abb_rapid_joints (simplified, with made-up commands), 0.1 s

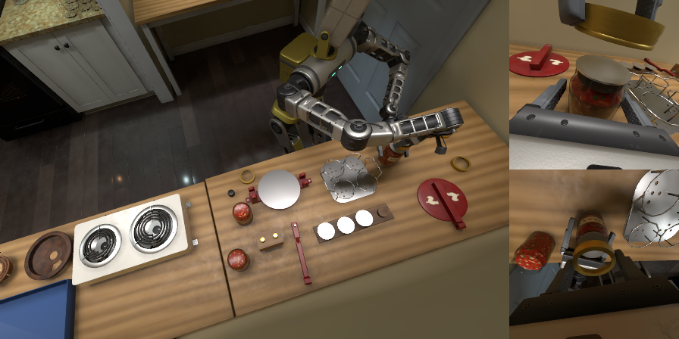R joints 97 8 -92 61 113 -99 -110, 474 -8 169, -29 8 -95, -26 -96 0, 73. L joints 49 41 -82 110 -21 -20 -102, 477 -14 67, 63 -75 -21, -77 -64 0, 96. Torso joints 401. Base. Camera 450 -752 1030, -36 27 -89, 73 68 -9
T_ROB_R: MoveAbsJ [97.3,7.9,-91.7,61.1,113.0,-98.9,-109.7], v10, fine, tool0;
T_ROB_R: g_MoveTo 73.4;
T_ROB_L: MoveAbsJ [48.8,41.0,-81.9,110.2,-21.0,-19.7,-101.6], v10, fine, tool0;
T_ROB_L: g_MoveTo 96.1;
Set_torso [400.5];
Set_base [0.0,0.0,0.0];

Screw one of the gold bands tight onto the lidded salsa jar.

T_ROB_R: MoveAbsJ [95.1,8.0,-92.2,61.4,111.4,-97.2,-110.2], v150, fine, tool0;
T_ROB_R: g_MoveTo 59.8;
T_ROB_L: MoveAbsJ [49.1,41.0,-82.1,110.2,-20.6,-19.7,-101.5], v20, fine, tool0;
T_ROB_L: g_MoveTo 70.7;
